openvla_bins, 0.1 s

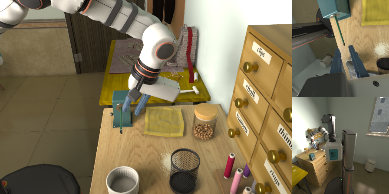R -50 28 654, -39 72 58, 92 27 29, 24. Camera 533, -2 -83 -56

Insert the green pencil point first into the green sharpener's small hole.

done
